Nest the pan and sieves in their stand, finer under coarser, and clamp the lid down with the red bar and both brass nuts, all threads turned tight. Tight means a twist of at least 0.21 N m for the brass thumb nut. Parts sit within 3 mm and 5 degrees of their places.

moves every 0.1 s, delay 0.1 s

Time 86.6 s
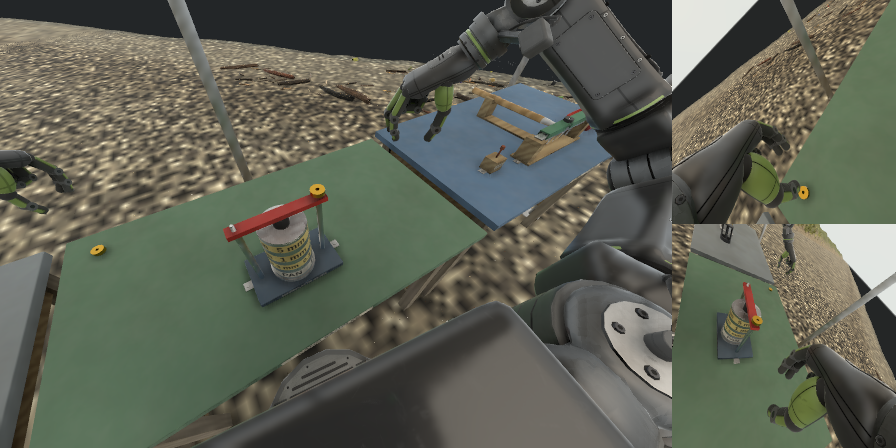C552 R537558354500600500402500518047t515516624i524578625m507577626r490540566l478539560e609546309 L350584335501600500507500400046t515484624i524423625m507423626r490459566l479461560e371538238 E478552

L471536499500482501500
L475537499500482501500
L480538500501481501500e502508508
L483541500501481500500
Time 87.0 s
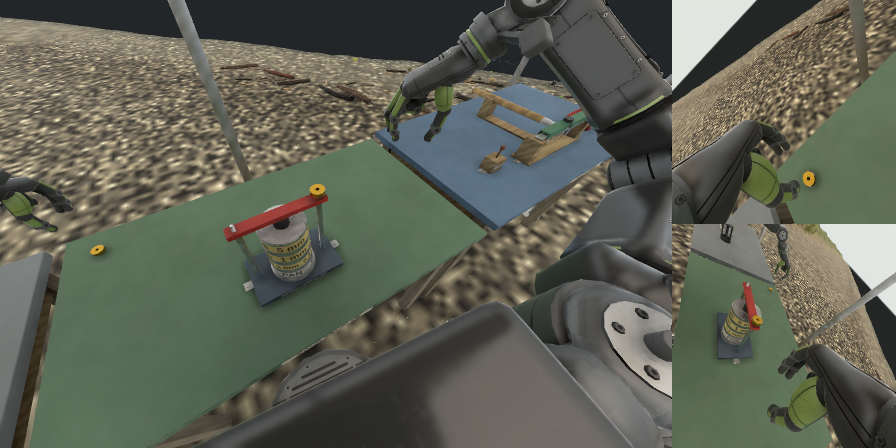C552 R537558354500600500402500518047t515516624i524578625m507577626r490540566l478539560e609546309 L338601334500600500534500406046t515484624i524423625m507423626r490459566l479461560e371543240 E478552

L487543499500482500500
L491544499500483501500
L496536500500487501500
L499527499500492500500
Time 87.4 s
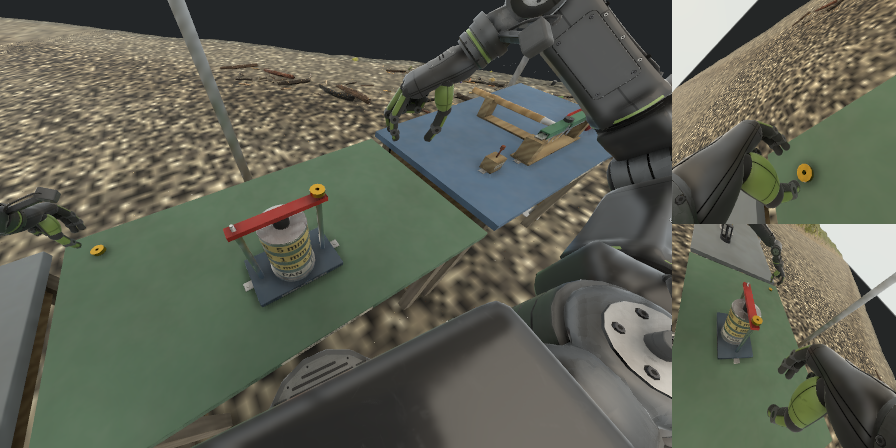C552 R537558354500600500402500518047t515516624i524578625m507577626r490540566l478539560e609546309 L333619334500600500557500418046t515484624i524423625m507423626r490459566l479461560e372549245 E478552

L500514499
hold
hold
L501498499
hold
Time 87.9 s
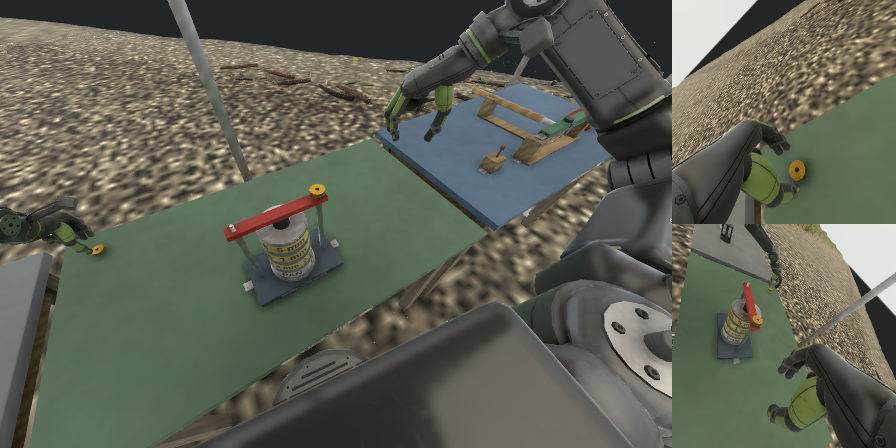C552 R537558354500600500402500518047t515516624i524578625m507577626r490540566l478539560e609546309 L333625335500600500561500421046t515484624i524423625m507423626r490459566l479461560e373552248 E478552

hold
L500499499500499500500
hold
L501503499
L501510498
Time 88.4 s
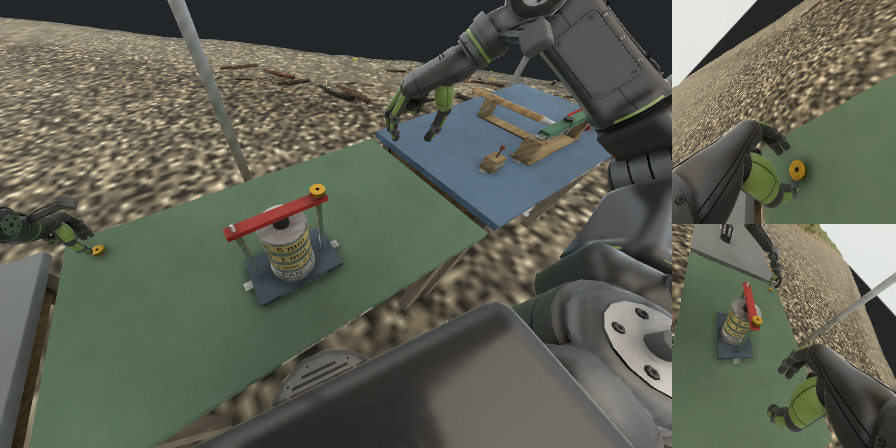C552 R537558354500600500402500518047t515516624i524578625m507577626r490540566l478539560e609546309 L333625334500600500561500421046t515484624i524423625m507423626r490459566l479461560e373552248 E478552

L501516498t501498500i500501500m500502499e503505503
L500517498t501493500i500503500m500504499r500500499l500500499
L500513499t500495500i500505500m500505500r500500501l501500500
L501508499t500496500i500505500
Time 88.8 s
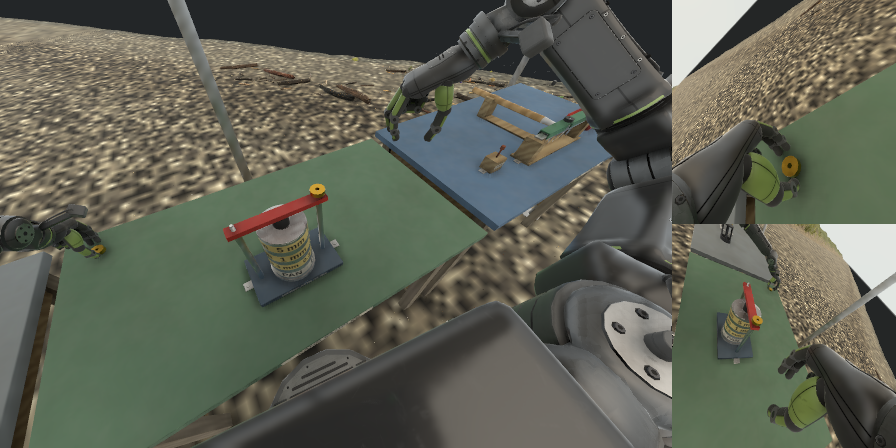C552 R537558354500600500402500518047t515516624i524578625m507577626r490540566l478539560e609546309 L333632334500600500561499421040t515480624i524425625m506425625r490459565l478461559e374554249 E478552

Lt500497500i500505500m500504500
Li500504500m500505500
L500499499t500497500i500504500m500505500
Lt500497500i500504500m500505500
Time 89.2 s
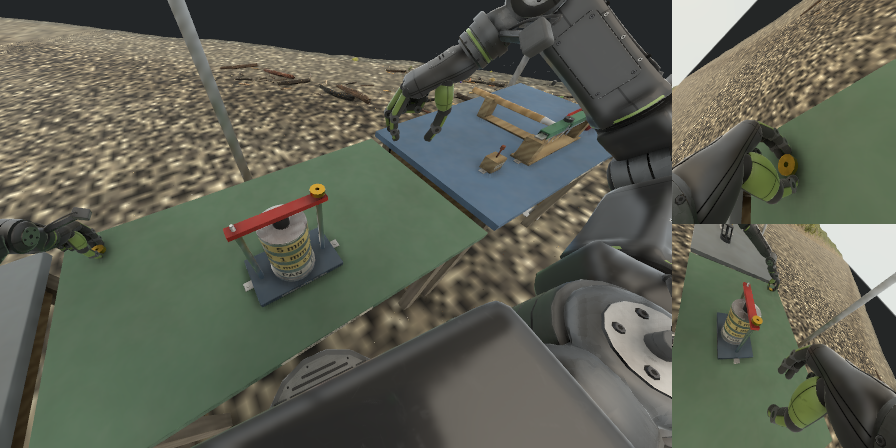C552 R537558354500600500402500518047t515516624i524578625m507577626r490540566l478539560e609546309 L333633334500600500561500421031t515476624i524431625m506431625r490459566l479461560e374555250 E478552

Lt500497500i500504500m500505500
Lt500501500i500502500m500502500
Lt500496499m500502499r500500499
Lt501489498i499503499m500503498r500500497l500500498
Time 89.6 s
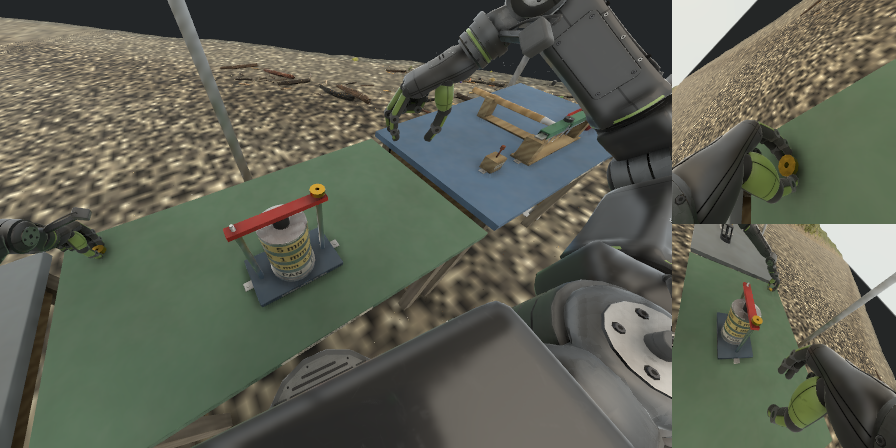C552 R537558354500600500402500518047t515516624i524578625m507577626r490540566l478539560e609546309 L333633334500600500561500421028t515477624i524433625m506434626r490459566l479461560e374555250 E478552

Lt501485497i499505499m500505498l500500497
Li499506498r500500497
L501492499500501500500t501487497i499508498m499507498r500500497l501500497
L501480499500502500500m499508498r500500497
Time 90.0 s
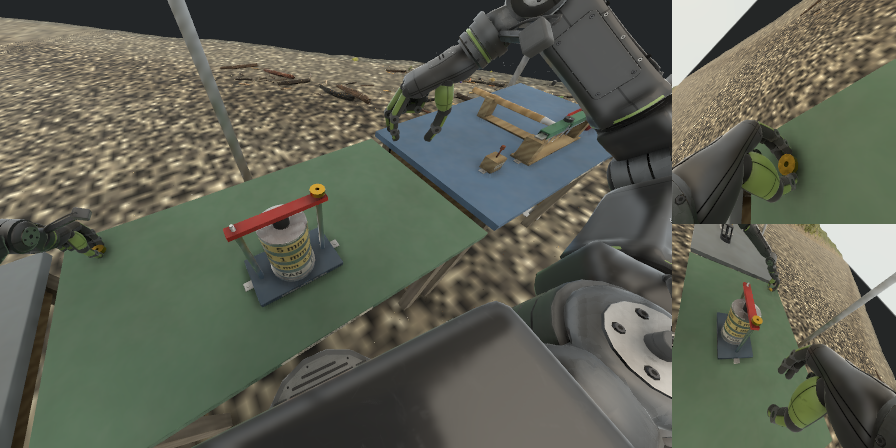C552 R537558354500600500402500518047t515516624i524578625m507577626r490540566l478539560e609546309 L333633334500600500561500421025t516474624i523433625m507434625r490459563l479461557e374555250 E478552

L505465499501506500500r500500497l501499498
L513454498501512500500t500486497r500500497l500500498
L522451497500517500500e493477479
L530451497500519500500r500499497l500500498e494478480
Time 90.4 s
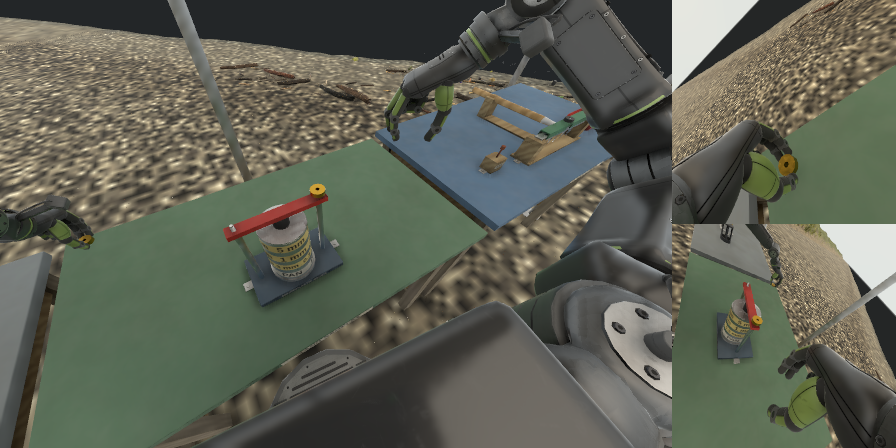C552 R537558354500600500402500518047t515516624i524578625m507577626r490540566l478539560e609546309 L337618334500600500551500414025t515474624i523434625m506435625r490460560l479460554e372550244 E478552

L535456497500519500500e496481480
L539459496500519500500
L542462496499519500500r499499498l500499499
L544464496499519500500
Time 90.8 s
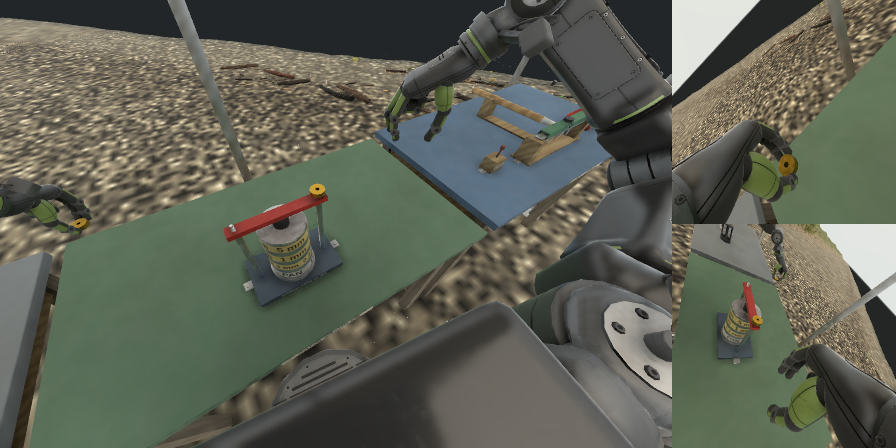C552 R537558354500600500402500518047t515516624i524578625m507577626r490540566l478539560e609546309 L352600332499600500525501403025t515474624i523434625m506435625r490459557l479460552e370541235 E478552

L545466496500519499500
L546468494500519499500r500499499l500499499
L548469493500520499500
L549471492500519499500e502488499
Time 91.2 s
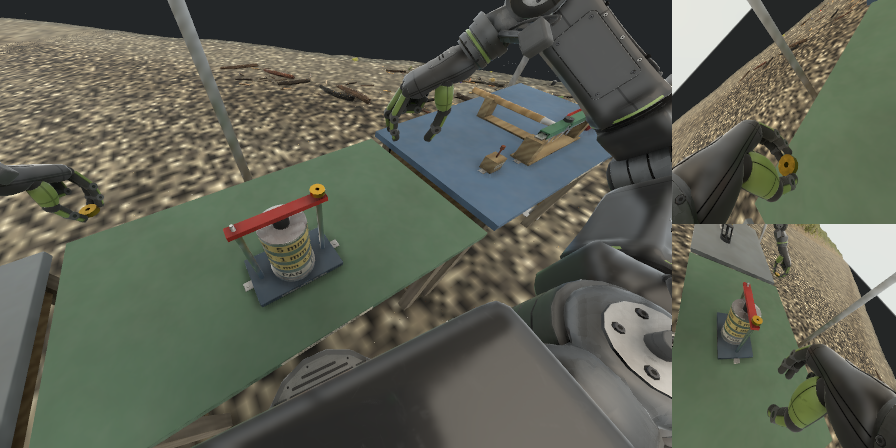C552 R537558354500600500402500518047t515516624i524578625m507577626r490540566l478539560e609546309 L371586330500600500496500400025t515474624i523434625m506435625r490458556l478459551e369538231 E478552

L549473491499518500500e502489500
L549474491499518500500e502492503
R499493498500498500500 L550476491500518499500e502493504
R496484497500494500500 L550478490500518499500e503492506
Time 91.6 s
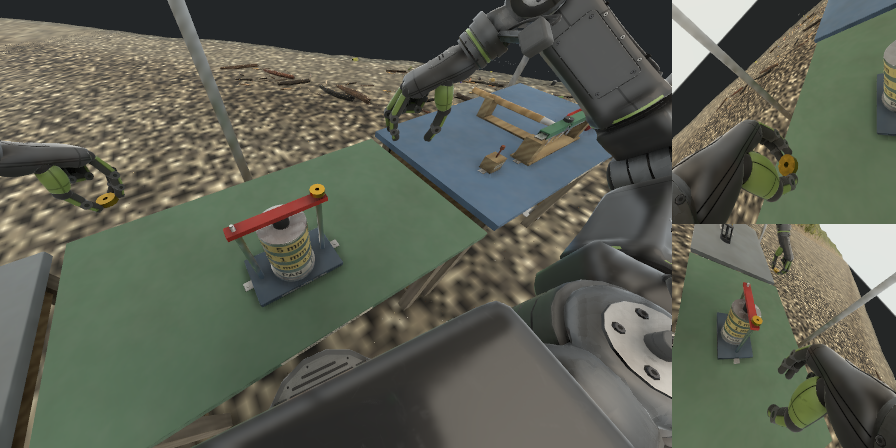C552 R537558354500600500402500518047t515516624i524578625m507577626r490540566l478539560e608546309 L392575327499600500469500405025t515474624i523434625m506435625r490457556l478458551e370534230 E478552

R485475493500490500500 L551478488500518500500e504490508
R470473488500488500500 L551481488500518500500e505489510
R458479483500487500500 L551482487500518499500
R452490480500487500500 L551483487500518499500
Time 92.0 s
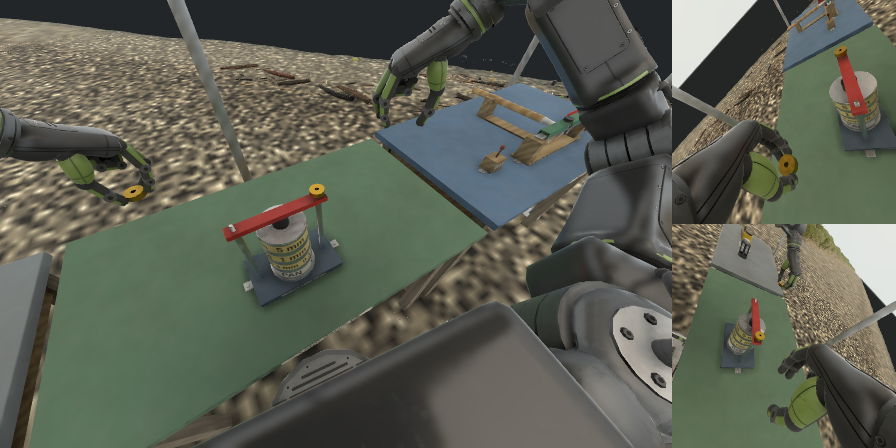C552 R528548351499600500400499503047t515516624i524578625m507577626r490540566l478539560e602544316 L414566322499600500445500417025t515474624i523434625m506435625r490457556l478458551e371529233 E478552

R450500479500486500500e471496521 L551485487500518500500
R452509480500485500500e471498519 L550488487500518500500
R453515481500485500500e470502518 L548492488500519499500
R454521481500485500500e469506517 L544497489500519499500
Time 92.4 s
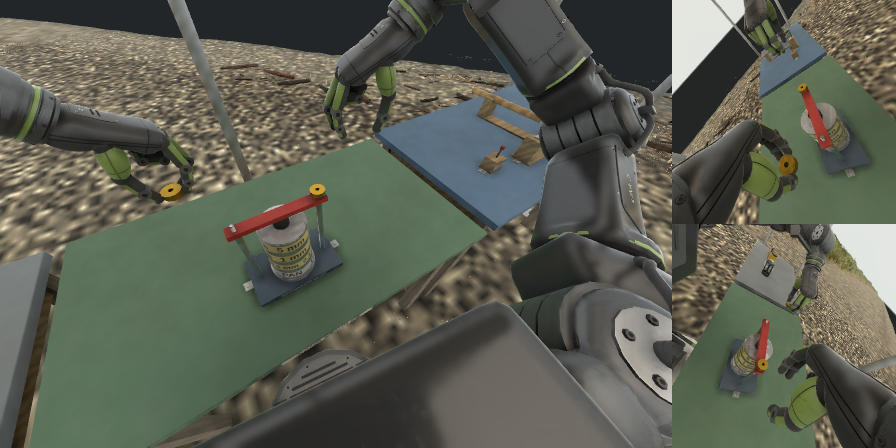C552 R507549343500600500402500481047t515516624i524578625m507577626r490540566l478539560e589541325 L436561317499600501424500435025t515474624i523434625m506435625r490457556l478458551e374526240 E478552

R460526483500487501500e475511513 L535507491500519500500
R467534486500490501500e482515509 L528517492500519500500
R479534490500494501500 L518523495499515500500
R491528495500497501500 L508524497500508499500
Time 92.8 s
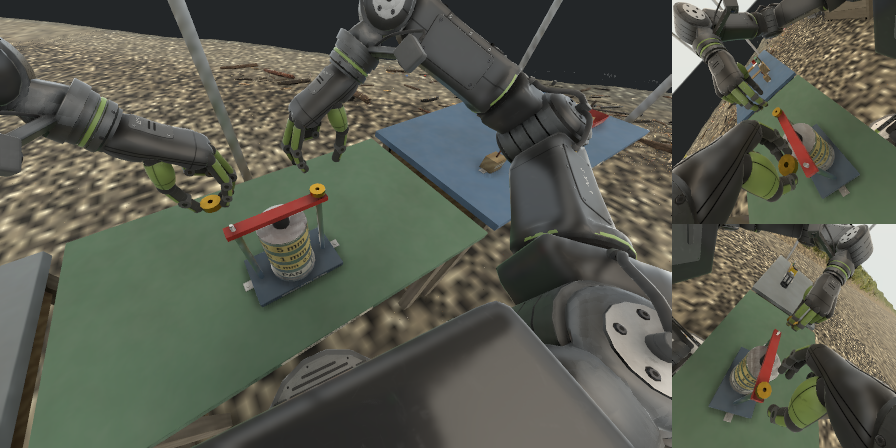C552 R491562337500600500407500464047t515516624i524578625m507577626r490540566l478539560e578545331 L450565313500600500409500458025t515474624i523434625m506435625r490457556l478458551e378526249 E478552

R498518498 L502519498500503499500
L499509498500501500500
R501500499
hold
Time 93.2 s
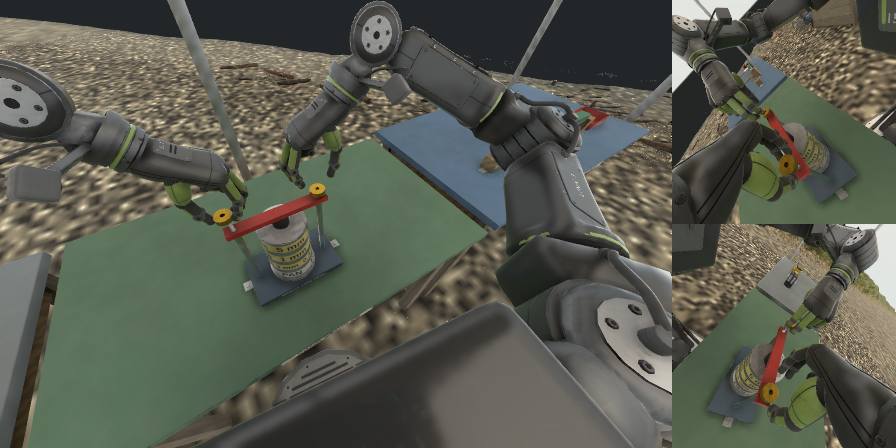C552 R490568336500600500407499463047t515516624i524578625m507577626r490540566l478539560e578549331 L451572313500600500407500463025t515474624i523434625m506435625r490457556l478458551e378530251 E478552

hold
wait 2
L501499499
L501499500
hold
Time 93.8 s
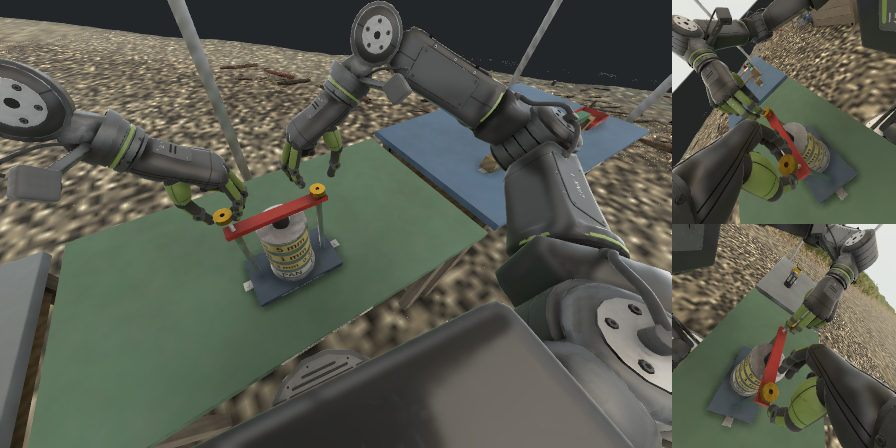C552 R490568336499600500407499463047t515516624i524578625m507577626r490540566l478539560e578549331 L451572313500600500407500463025t515474624i523434625m506435625r490457556l478458551e378530251 E478552

hold
hold
R501508498 L502501498e500498500
R501516497 L503502498t499486496i499506498e501497501
R501519498 L503501498
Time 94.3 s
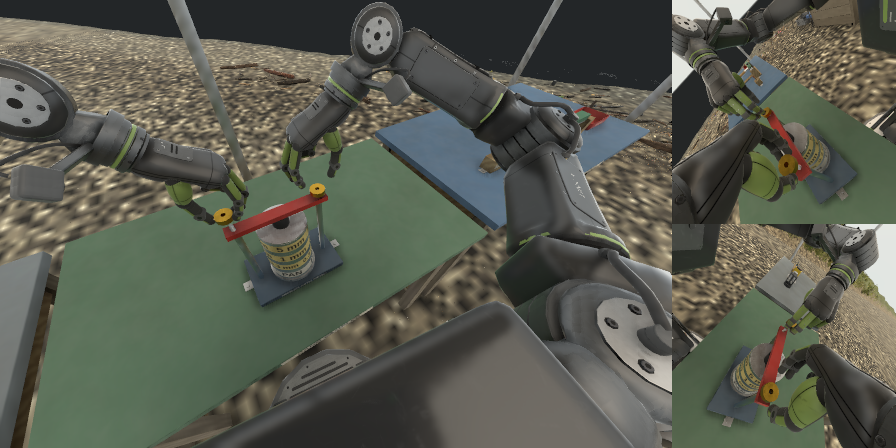C552 R490570336499600500407499463047t515516624i524578625m507577626r490540566l478539560e578550331 L451572313500600500407500463025t515474624i523434625m506435625r490457556l478458551e378530251 E478552

R500518499
R500514499
R500509498
R500504498
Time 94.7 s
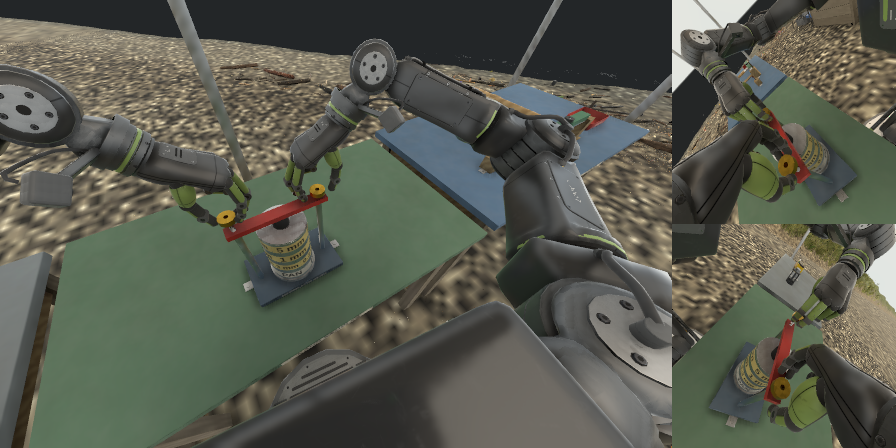C552 R490578336500600500407499463047t515516624i524578625m507577625r490540566l478539560e580554330 L452573313500600500407500463025t514474624i523434625m506435626r490457556l478458551e378530251 E478552

hold
hold
L500503499502500501500t502486496
L500506498503500502500
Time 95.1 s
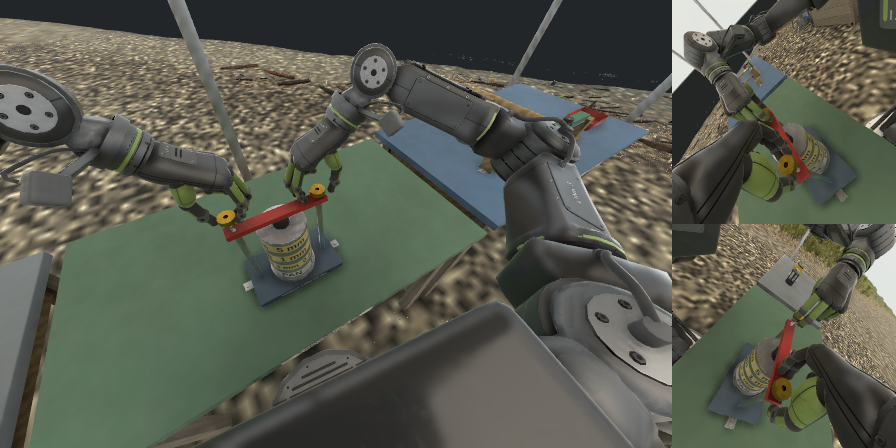C552 R490578336498600500407498463046t515516624i524577625m507577625r490540566l478539560e580554330 L452573313500600500407500463025t514474624i523434625m506435626r490457556l478458551e378530252 E478552

L500507498
Rm499502501 L500506499501500501500
L501506499
L501505499
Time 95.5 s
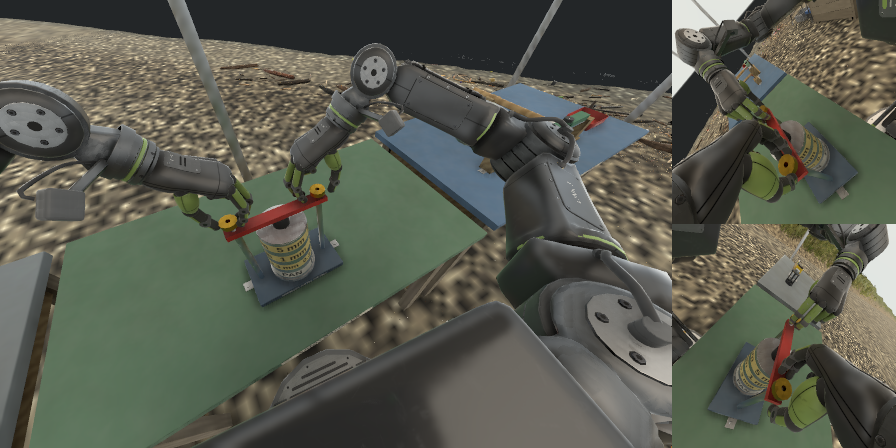C552 R490578336498600500407498463046t515516624i524577625m506577625r490540566l478539560e580554330 L452576313498600503407499463025t515474624i523434625m506435626r490457556l478458551e377531251 E478552

L500503499
Rm500502501
Ri500501501
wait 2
R501500499501499498500t500504500i500498500m500499500 L500500499500499500500t501484496i499507499m501508496
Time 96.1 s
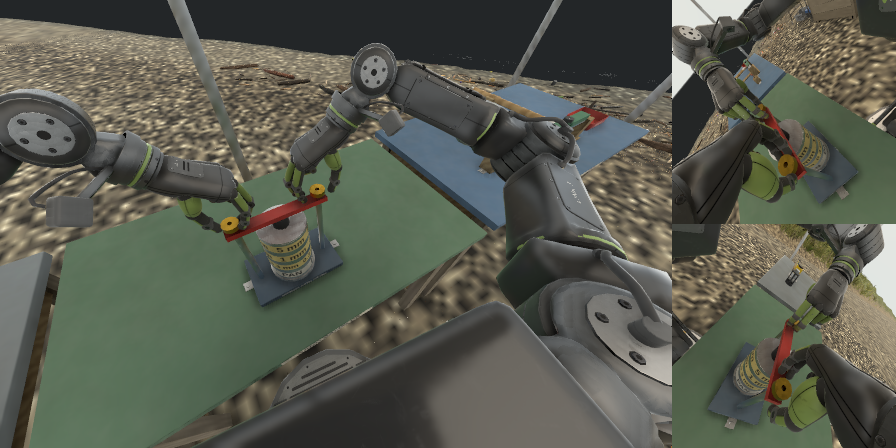C552 R490578336498600499407498463047t515516624i524577626m506577625r490540566l478539560e580554330 L452578313498600503407499463024t515474624i523434625m506435626r490457556l478458551e377531251 E478552

R501498499501498498500t501515498i499493499m500493498r500500498l501501498 L500500499500498500500
R501495499t502526494i499486497m500487496r500500497l501500497
R501493499t502527493i499485497m500486496l501500497
R500493499500501500500t503531488i499484495m500485495r500500497l501500497 L500499499500501500500
